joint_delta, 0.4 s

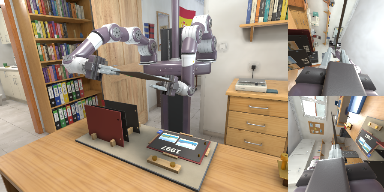R joints 30 63 11 52 -105 -97 123, 584 -242 325, 26 95 -15, 29 -22 -93, 1. L joints -26 48 52 78 -23 -107 87, 473 -105 258, 61 -72 34, -27 22 94, 30. Torso joints 779. Base. Camera 1210 -30 415, -94 -16 -29, -15 99 -6

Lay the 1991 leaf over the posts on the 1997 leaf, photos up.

R500505500499509501507499 L500501500499500500500500 B500500500
